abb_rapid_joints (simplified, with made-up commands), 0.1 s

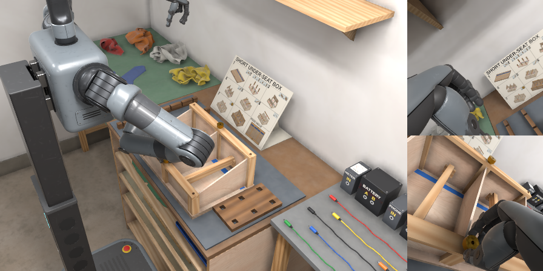R joints 43 54 -113 134 -9 -91 127, 304 -105 146, -1 0 -100, 98 -22 -1, 18, tips 18 29 123, 25 66 125, 6 61 124, -14 43 57. L joints 121 89 -117 97 -83 51 -149, 600 277 510, 0 -1 -100, -100 -2 0, 54, tips 17 13 122, 24 -58 126, 6 -57 124, -12 -33 68. Torso joints 883. Base. Camera -204 -1165 1196, 42 66 -62, 84 -54 1
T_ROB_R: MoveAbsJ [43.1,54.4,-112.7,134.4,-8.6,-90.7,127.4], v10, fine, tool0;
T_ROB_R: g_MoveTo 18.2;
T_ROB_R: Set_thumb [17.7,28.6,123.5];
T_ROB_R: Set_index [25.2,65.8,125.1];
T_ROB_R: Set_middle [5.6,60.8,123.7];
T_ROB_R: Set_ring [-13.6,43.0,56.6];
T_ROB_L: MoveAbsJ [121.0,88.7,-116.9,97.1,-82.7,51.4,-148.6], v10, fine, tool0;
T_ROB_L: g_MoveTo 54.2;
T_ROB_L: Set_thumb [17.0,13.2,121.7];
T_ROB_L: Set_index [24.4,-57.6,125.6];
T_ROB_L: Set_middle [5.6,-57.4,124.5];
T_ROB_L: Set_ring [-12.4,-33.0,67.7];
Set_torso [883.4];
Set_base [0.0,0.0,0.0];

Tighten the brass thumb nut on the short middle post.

T_ROB_R: MoveAbsJ [35.2,45.1,-101.9,130.6,2.3,-108.7,140.7], v500, fine, tool0;
T_ROB_R: g_MoveTo 3.7;
T_ROB_R: Set_thumb [20.3,46.5,118.3];
T_ROB_R: Set_index [24.2,54.3,121.6];
T_ROB_R: Set_middle [5.6,55.1,121.4];
T_ROB_R: Set_ring [-13.5,43.1,56.6];
T_ROB_L: MoveAbsJ [121.0,88.6,-116.9,97.1,-82.7,51.3,-148.6], v10, fine, tool0;
T_ROB_L: g_MoveTo 54.1;
T_ROB_L: Set_thumb [16.9,12.8,121.8];
T_ROB_L: Set_index [24.4,-57.4,125.6];
T_ROB_L: Set_middle [5.6,-57.6,124.4];
T_ROB_L: Set_ring [-12.6,-33.6,68.1];
Set_base [0.0,-0.1,0.0];
